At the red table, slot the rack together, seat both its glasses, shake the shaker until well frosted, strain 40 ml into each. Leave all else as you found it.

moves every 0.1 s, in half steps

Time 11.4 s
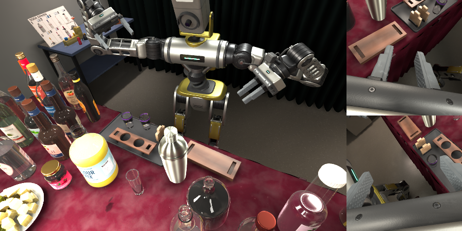C543 R443585452559558444423520440110e394615517 L551624394422560483482504598036e639635438

L438590506511466490500
L431572505513466489500
L432556502512468488500
L438538501510472488500e477316467
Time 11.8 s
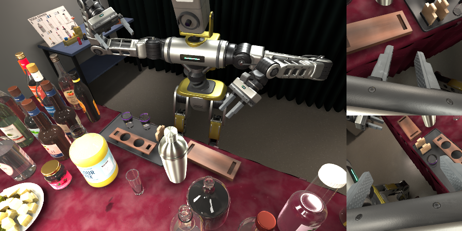C543 R443585452559558444423520440110e394615517 L537641395432567471459498591036e640620437

L442526499510476488500e447330455
L440522500510478488500e425362443
L430522498511474486500e393382428
L412522498513470485500e360404410
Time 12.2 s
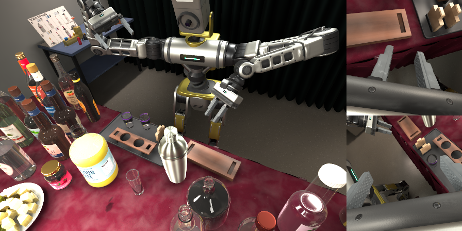C543 R443585452559558444423520440110e394615517 L524646395445575465443497582036e624589425

L407522501513468485500e354440411
L421518503510474488500e378474433
L439514503509478491500e401486457
L447512501507480492500e411490468
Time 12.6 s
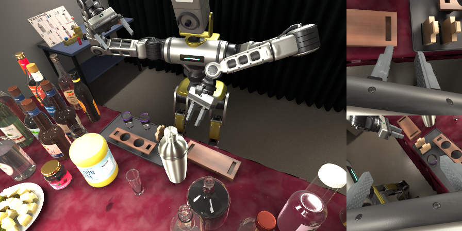C543 R443585452559558444423520440110e394615517 L507650396460583462428497569036e597580410

L448512503507484492500e426538449
L454510502507486492500e450600429
L477506498505490496500e475598445
Le493552477
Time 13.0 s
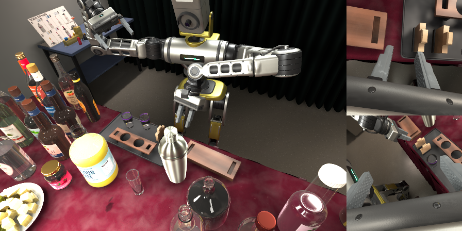C543 R443585452559558444423520440110e394615517 L498652396468587462421498561036e585594399

hold
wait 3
L500500500
hold
hold
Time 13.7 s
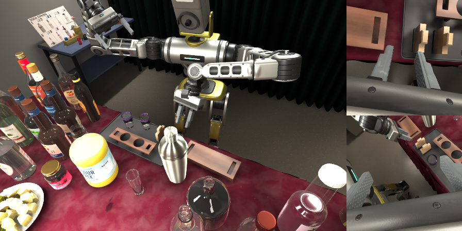C543 R443585452559558444423520440110e394615517 L498652396468587462421498561036e585596398

L511498499500504500500
L527496500500510500500e537490513
L552492501498518501500e576480527
L572486502496528502500e604482545
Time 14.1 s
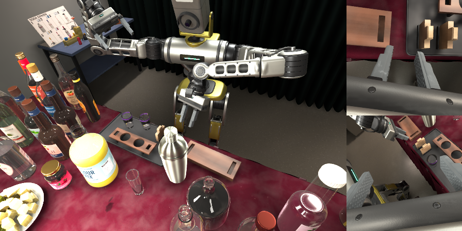C543 R443585452559558444423520440110e394615517 L504651396465586464426498567036e593594401

L592482502496536502500e629494564
L602482504498538501500e636514578
L596484504498536501500e623540578
L582486504498534501500
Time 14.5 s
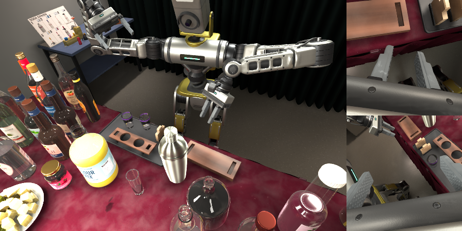C543 R443585452559558444423520440110e394615517 L524648397455585472445499584036e621597416

L559490502497524499500
L537494502497514499500
L516498501499508498500
hold
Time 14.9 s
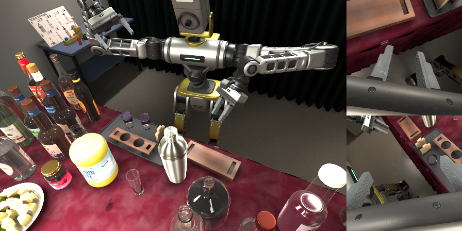C543 R443585452559558444423520440110e394615517 L533646397452584477457500590036e630605424

L501500497
hold
hold
L502500499500498500500
L503500496
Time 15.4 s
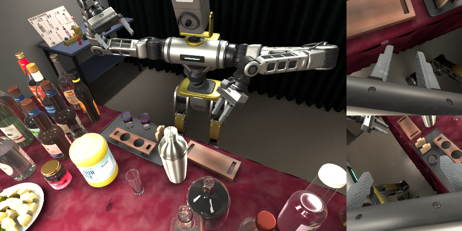C543 R443585452559558444423520440110e394615517 L533646397452585477457500590036e630605424

L506500495501494502500
L511498490501492502500
L516498488501490502500
L519498484504486503500e512502514
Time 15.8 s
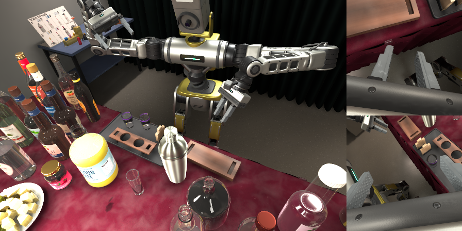C543 R443585452559558444423520440110e394615517 L535646395452584475452499588036e632606425

L523496482504484505500e511500519
L525496479503482505500
L527498478503480505500
L530498479505478506500e514516520
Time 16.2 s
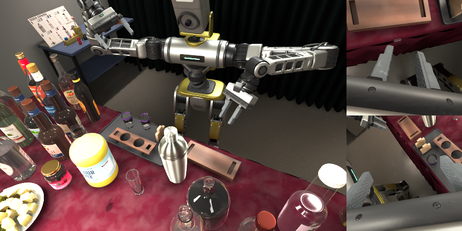C543 R443585452559558444423520440110e394615517 L541645391453583471441494581036e635608429

L531498478506478508500e516518523
L531498478507476510500e515524522
L530502479508476512500e515530522
L528504480509476513500e512534521
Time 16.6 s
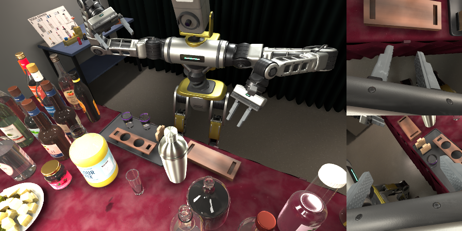C543 R443585452559558444423520440110e394615517 L547645386452581467429486569036e638613434

L524504481512476516500
L521506483513476518500
Re498500501 L514510484513478518500e504546509
L506510486516480519500e500548504
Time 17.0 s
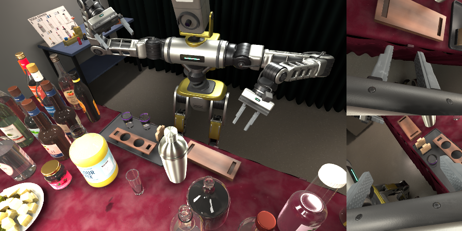C543 R443585452559558444423520440110e394615517 L552646382447578466421470554036e640623437

Re502498504 L497510488516482519500e494552496
L488512493517486521500e489554492
L477514494517488521500e484558486
L467512496519492520500e479554479
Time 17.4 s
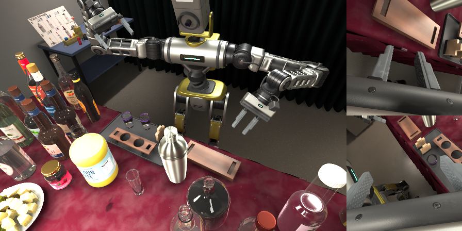C543 R443585452559558444423520440110e394615518 L549649380439573469422452540036e638634436

L457510499519496520500e473550473
L447508501518498518500e468546467
L436504507517502516500
L429500510517506512500
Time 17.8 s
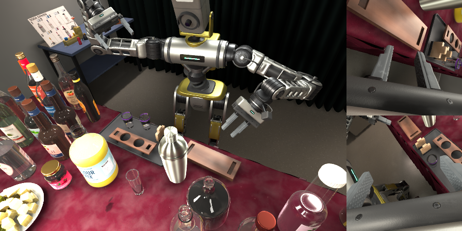C543 R443585452559558444423520440110e394615518 L538651381430568478429437531036e631644428

L423498515515508508500e449524445
L418494520514510506500e446512444
L417490527511512504500e443504443
L417490531509514500500e441498444
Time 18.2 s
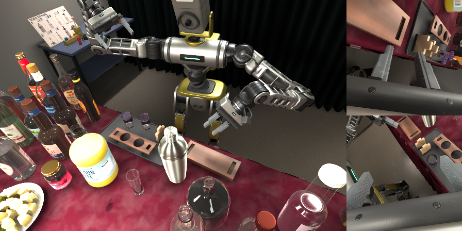C543 R443585452559558444423520440110e394615518 L521650385426567491434431529036e619648416

L420490532506516495500e439488443
L422490536503516492500e437474444
L428492540499516489500e437466448
L434494539497514486500e437460453
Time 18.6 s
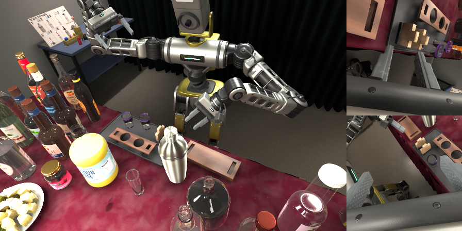C543 R443585452559558444423520440110e394615518 L504648393430571501434434535036e605643404

L441496538494512483500e437452457
L448500534493510481500e439446463
L458504532490508480500e443442470
L464506527488508479500e446438475
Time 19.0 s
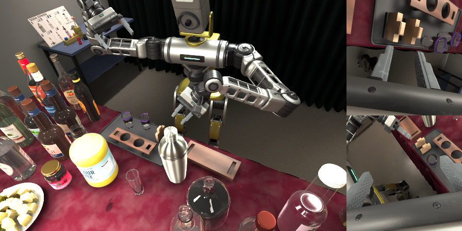C543 R443585452559558444423520440110e394615518 L493648400440580502428446544036e592632396

L470506521485506478500e448438481
L478508515483502479500e451436486
L484508508481500480500e459434493
L488508503481500480500e459434498
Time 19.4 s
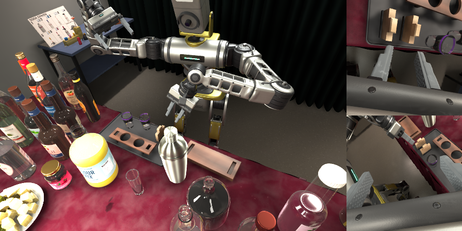C543 R443585452559558444423520440110e394614518 L488649404454588493422463551036e582618393

L492506497481498480500e461440501
L496506493482496482500e467442505
L500504491481496485500e470448508
L503502488482496486500e473456509
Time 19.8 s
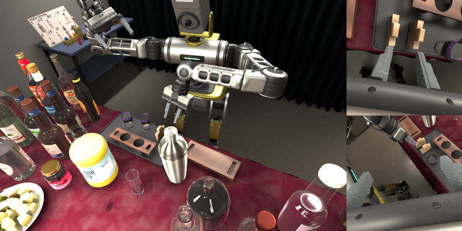C543 R443585452559558444423520440110e394615518 L487651402466592480417481553036e574606394

L505500487484496486500e478460509
L505500487486494489500e480462510
L503500488487496491500e483466511
L504498489489496492500e487474509
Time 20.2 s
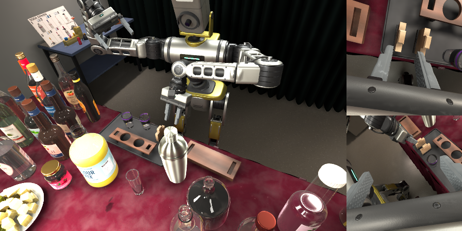C543 R443585452559558444423520440110e394614518 L487651400475592468415495552036e570598396

L505498491493496495500e490482507
L504498494494498496500e494486505
hold
L499500498
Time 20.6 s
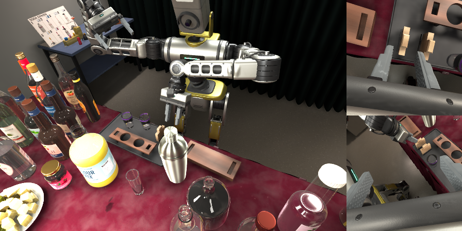C543 R443585452559558444423520440110e394615518 L488650398479591464414500550036e569595397

hold
hold
hold
L498510496
L496522491
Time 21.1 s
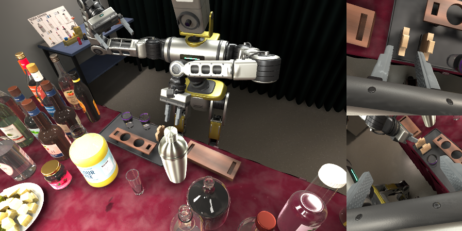C543 R443585452559558444423520440110e394615518 L488651398479591464414500550036e569595397

L492538484
L489548481
L489552481
L489546481498500501500
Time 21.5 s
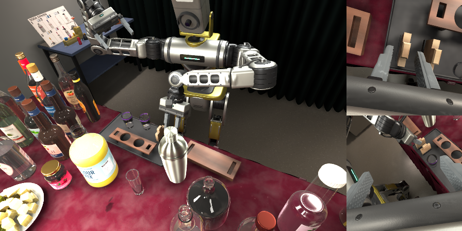C543 R443585452559558444423520440110e394615518 L486661394479591464414500550036e567601395

L493536486
L495526489
hold
L499504498
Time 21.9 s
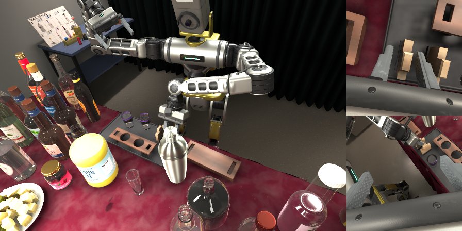C543 R443585452559558444423520440110e394615518 L485666392479590463414500550036e565604395

hold
L500500500500500500464
hold
hold
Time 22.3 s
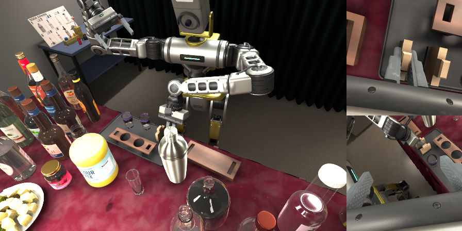C543 R443585452559558444423520440110e394615518 L485666392478590463414500550011e565604395

hold
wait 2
L500492500
L500478500
L505460497
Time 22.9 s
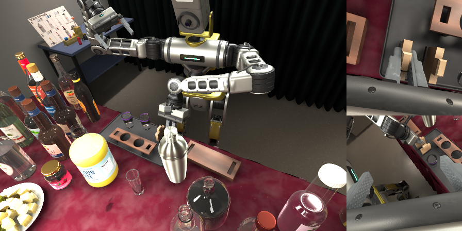C543 R443585452559558444423520440110e394615518 L485663392478590463414500550011e566603395

L517444489e521468507
L539448474
L565472455500502500500
L586492440
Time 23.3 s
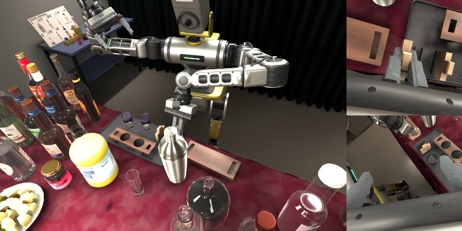C543 R443585452559558444423520440110e394614518 L495655384478590463414500551011e576599396

L593500435500502500500
L593500435499502498500
L594500436501504497500e589514523
L594500434e585516528
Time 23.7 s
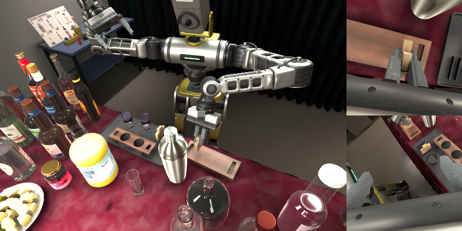C543 R443585452559558444423520440110e394615518 L515655371478591464415500553011e596603399

L594498434500502500500e578516531
L592500437500502500500
L587498437498502501500
L575506448
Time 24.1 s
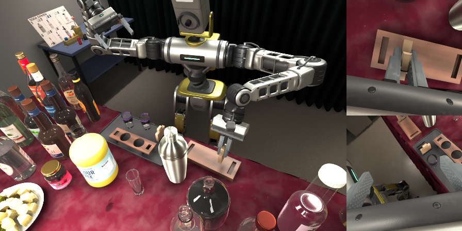C543 R443585452559558444423520440110e394615518 L534655357477590464416500554011e612607405

L553518463500502500500
L530526479
L513528489
L503522496
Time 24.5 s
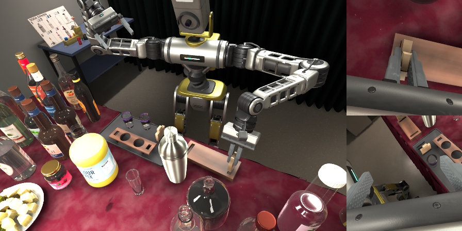C543 R443585452559558444423520440110e394615518 L540660353477591465416500555011e616610408

L500512500
hold
hold
hold
L500504500
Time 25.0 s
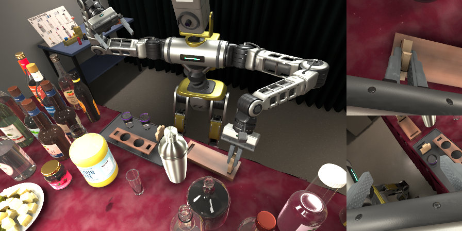C543 R443585452559558444423520440110e394615518 L540661353477591465416500555011e616611408

L500510500
L500516500
L500518500
L500522500501500497500
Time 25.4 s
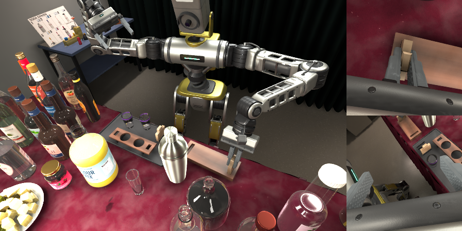C543 R443585452559558444423520440110e394615518 L540664353477590464416500555011e616612408

L501526502503500496500
L501534502505500497500
L502540504507500496500
L502546504509502496500
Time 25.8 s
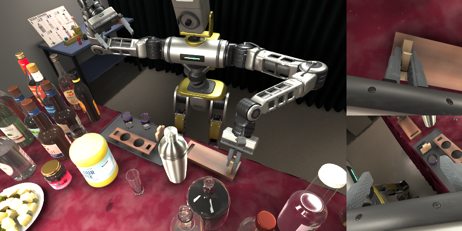C543 R443585453559558443423520440110e394615518 L540665353477591464416500555011e615613407

L504552503510502493500
L504554503
hold
hold
L504542503506500495500
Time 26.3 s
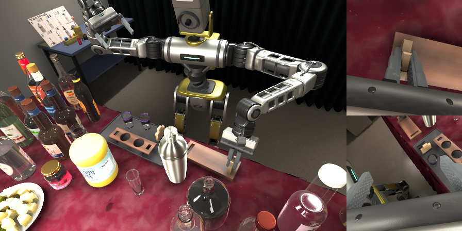C543 R443585453559558443423520440110e394615518 L540665353477591464416500555011e615613407

L501528502505500496500e496500497
L500514500502500499500e497494499
L500502500500500500525
L500500500
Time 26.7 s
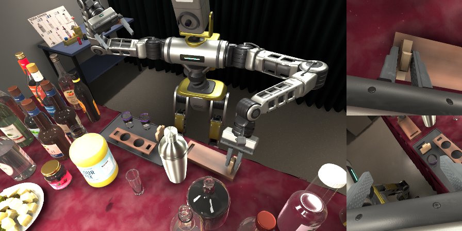C543 R443585452559558444423520440110e394615518 L540666353477591464416501555034e615612407

hold
hold
L500496500
L504484505
L506468513
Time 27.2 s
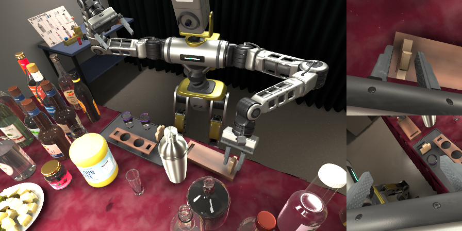C543 R443585452559558444423520440110e394615518 L540664353477591464416501555036e616611408

L506446526
L498432541
L466446554500498500500
L432474562
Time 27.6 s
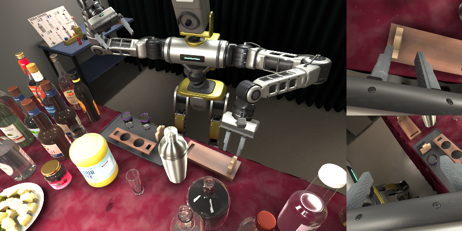C543 R443585452559558444423520440110e394615518 L538652361477590464416500554036e617608409

L409496564500498500500e441472466
L400506564500498500500e428472462
L398508565500498500500e414472462
L400508564500498500500
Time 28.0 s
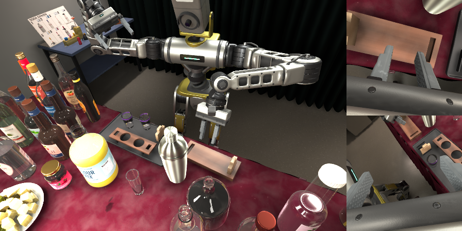C543 R443585452559558444423520440110e394615518 L518652375478590463415501553036e602602401

L401506566
L399506567501498502500
L398506565
L400508564500498500500e384482495
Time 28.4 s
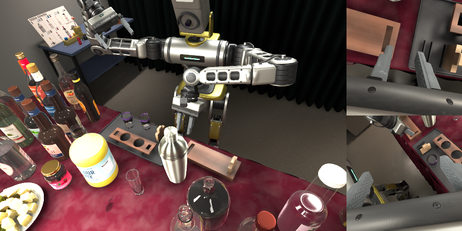C543 R443585452559558444423520440110e394615518 L497654389478590463414501552036e579598396

L404508563500498500500e386484504
L413506558500498500500e396492511
L434504543501498502500e426498512
L458502527
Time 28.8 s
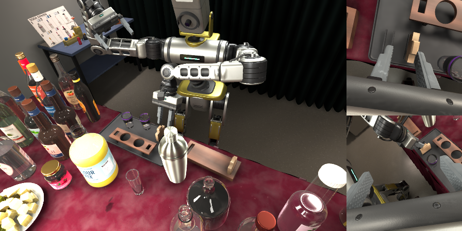C543 R443585452559558444423520440110e394615518 L478655401479590463413501550036e558596398

L481502511
hold
L500500500
hold
L500502500
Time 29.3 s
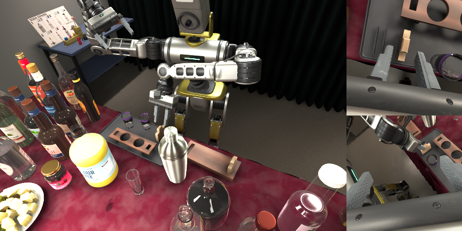C543 R443585452559558444423520440110e394615517 L476655403479590463413500550036e555596399

L497512495
L495526489
L492538484
L490546480
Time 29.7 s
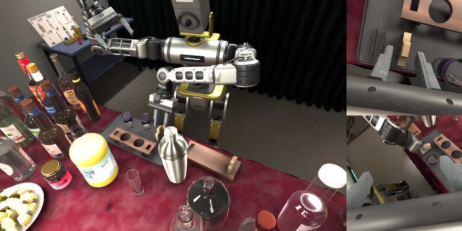C543 R443585452559558444423520440110e394615517 L475660401479590463413500550036e554599398

L490542485
L493528490
L497514495
L499504498500500500464
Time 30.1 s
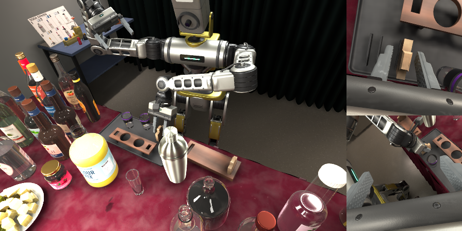C543 R443585452559558444423520440110e394615517 L473666398479590463413500550036e553603397

hold
hold
hold
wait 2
L500498500
